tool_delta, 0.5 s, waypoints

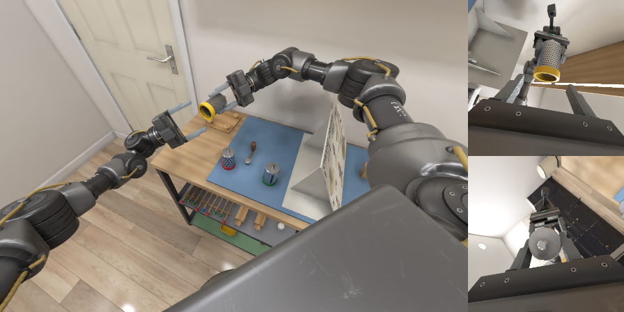R -58 357 522, -84 25 -49, 42 87 -28, 51. L -123 368 461, 90 -35 24, -41 -87 28, 85. Base. Camera 628, 0 77 63, 100 0 0

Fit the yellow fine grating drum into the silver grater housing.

R500500500500500500490 L500501529500500500500 B500500500
